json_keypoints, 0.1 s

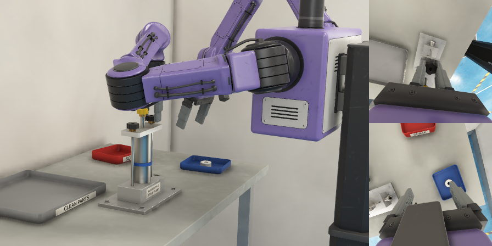R 465 -175 983, 34 -3 -94, -10 -99 0, 94. L 451 81 1039, 1 -1 -100, -98 -18 -1, 26. Base. Camera -410 1482 1348, 47 -86 -19, -88 -48 3
{"right": {"points": [424.2, -171.2, 1096.1, 470.9, -118.5, 983.5, 459.5, -231.9, 983.4]}, "left": {"points": [450.5, 81.9, 1158.7, 428.7, 76.8, 1038.6, 474.1, 85.2, 1038.9]}, "base": [0.0, 0.0, 0.000]}

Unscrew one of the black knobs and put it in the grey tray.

{"right": {"points": [425.0, -171.9, 1095.6, 471.6, -119.2, 982.9, 460.2, -232.6, 982.8]}, "left": {"points": [451.3, 80.3, 1158.5, 444.6, 72.8, 1038.5, 458.5, 87.4, 1038.5]}, "base": [0.0, 0.0, -0.001]}
